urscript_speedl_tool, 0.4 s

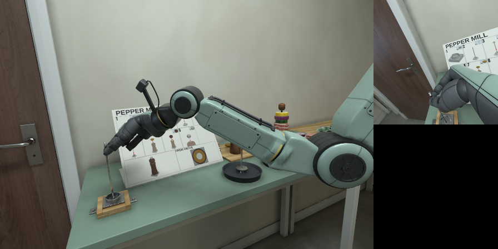R -226 151 490, -76 58 -29, -34 3 94, 0, tips 21 47 149, 23 65 151, 8 54 76, -14 51 68. Base. Camera 325, -1 19 98, 100 6 0

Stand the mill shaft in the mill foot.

speedl(in_tool([0.001, -0.004, 0.022, 0.00, 0.00, 0.00]), a=5)
rq_move(255)
set_thumb([0.000, 0.000, 0.000])
set_index([0.000, 0.000, 0.000])
set_middle([0.000, 0.000, 0.000])
set_ring([0.000, 0.000, 0.000])
set_base([0.000, 0.000, 0.000])
